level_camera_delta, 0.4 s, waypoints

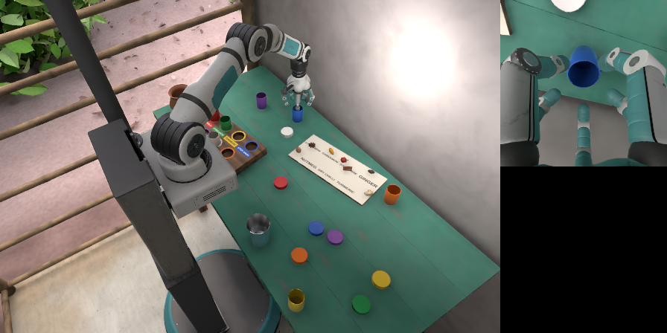R 128 1021 1231, -1 100 0, 11 0 99, 63, tips 0 -39 147, 38 -12 147, 23 32 146, -23 32 146, -38 -13 147. Base. Camera 1123, -6 76 65, 100 9 0

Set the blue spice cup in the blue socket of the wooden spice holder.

R499539500501499500498t500502500i498501500m499499500r501499500l502501500 B500500500
